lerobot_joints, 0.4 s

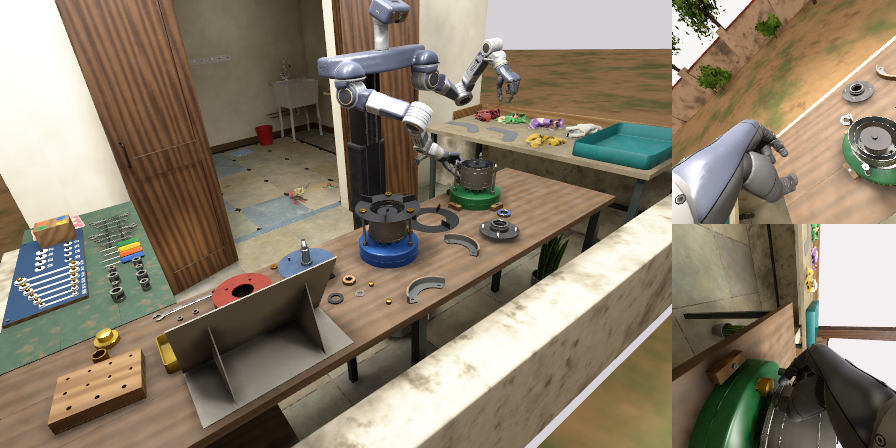R joints -26 72 -129 86 -2 -52 56, 300 228 102, 68 15 -72, -21 98 0, 4, tips 15 32 124, 16 60 125, 6 44 74, -10 40 65, -22 39 59. L joints 90 70 -45 112 81 -101 3, 369 410 423, 0 0 -100, -100 9 0, 16, tips 15 -25 124, 15 -68 126, 6 -44 75, -10 -40 66, -22 -39 60. Torso joints 702. Base. Camera 1405 -1134 782, -76 45 -47, 55 83 -9
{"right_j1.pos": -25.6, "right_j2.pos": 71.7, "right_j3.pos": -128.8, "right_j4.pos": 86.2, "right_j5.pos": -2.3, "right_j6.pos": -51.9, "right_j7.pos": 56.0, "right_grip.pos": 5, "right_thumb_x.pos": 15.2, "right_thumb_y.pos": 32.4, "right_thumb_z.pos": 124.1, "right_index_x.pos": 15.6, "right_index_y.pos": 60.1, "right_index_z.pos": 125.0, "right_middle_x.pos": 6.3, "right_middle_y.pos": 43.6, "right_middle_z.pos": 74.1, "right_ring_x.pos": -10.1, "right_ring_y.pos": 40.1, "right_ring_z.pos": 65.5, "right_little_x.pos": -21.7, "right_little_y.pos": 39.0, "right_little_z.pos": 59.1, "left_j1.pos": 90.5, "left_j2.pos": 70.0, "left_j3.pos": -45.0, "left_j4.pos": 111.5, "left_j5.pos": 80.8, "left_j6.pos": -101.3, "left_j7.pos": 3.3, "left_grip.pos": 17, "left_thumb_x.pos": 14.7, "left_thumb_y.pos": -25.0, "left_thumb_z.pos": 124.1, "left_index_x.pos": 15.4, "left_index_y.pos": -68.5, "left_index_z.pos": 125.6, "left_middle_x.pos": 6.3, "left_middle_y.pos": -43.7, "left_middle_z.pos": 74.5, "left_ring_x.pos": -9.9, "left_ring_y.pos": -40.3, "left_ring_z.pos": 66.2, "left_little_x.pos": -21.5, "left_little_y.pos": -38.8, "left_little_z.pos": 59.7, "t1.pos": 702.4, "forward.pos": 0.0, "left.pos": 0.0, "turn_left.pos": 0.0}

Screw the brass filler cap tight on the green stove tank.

{"right_j1.pos": -17.6, "right_j2.pos": 73.5, "right_j3.pos": -130.7, "right_j4.pos": 87.2, "right_j5.pos": -13.5, "right_j6.pos": -33.5, "right_j7.pos": 52.6, "right_grip.pos": 0, "right_thumb_x.pos": 15.4, "right_thumb_y.pos": 42.3, "right_thumb_z.pos": 122.1, "right_index_x.pos": 16.9, "right_index_y.pos": 50.5, "right_index_z.pos": 123.4, "right_middle_x.pos": 5.9, "right_middle_y.pos": 43.5, "right_middle_z.pos": 72.2, "right_ring_x.pos": -10.0, "right_ring_y.pos": 40.1, "right_ring_z.pos": 64.1, "right_little_x.pos": -20.7, "right_little_y.pos": 39.0, "right_little_z.pos": 58.1, "left_j1.pos": 90.4, "left_j2.pos": 70.3, "left_j3.pos": -44.8, "left_j4.pos": 111.3, "left_j5.pos": 81.1, "left_j6.pos": -101.4, "left_j7.pos": 3.3, "left_grip.pos": 16, "left_thumb_x.pos": 14.9, "left_thumb_y.pos": -25.0, "left_thumb_z.pos": 124.1, "left_index_x.pos": 15.3, "left_index_y.pos": -68.4, "left_index_z.pos": 125.6, "left_middle_x.pos": 6.3, "left_middle_y.pos": -43.9, "left_middle_z.pos": 74.6, "left_ring_x.pos": -9.9, "left_ring_y.pos": -40.3, "left_ring_z.pos": 66.4, "left_little_x.pos": -21.1, "left_little_y.pos": -38.8, "left_little_z.pos": 59.5, "t1.pos": 700.5, "forward.pos": -0.2, "left.pos": 0.2, "turn_left.pos": 0.0}
